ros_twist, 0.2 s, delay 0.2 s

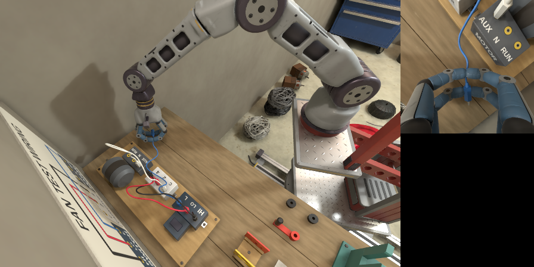R 927 233 44, -3 25 -97, 91 41 8, 0, tips 19 -7 132, 18 5 132, -18 13 130, -18 -12 130. Base. Camera 614 605 655, 18 -57 -80, -97 -24 -5

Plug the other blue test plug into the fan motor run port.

twist: {linear: {x: 0.023, y: 0.029, z: 0.049}, angular: {x: 0.63, y: -0.04, z: -0.34}}
gripper: {position: 0.000}
thumb: {thumb_x: 0.000, thumb_y: 0.000, thumb_z: 0.000}
index: {index_x: 0.000, index_y: 0.000, index_z: 0.000}
middle: {middle_x: 0.000, middle_y: 0.000, middle_z: 0.000}
ring: {ring_x: 0.000, ring_y: 0.000, ring_z: 0.000}
cmd_vel: {linear: {x: 0.000, y: 0.000}, angular: {z: 0.00}}
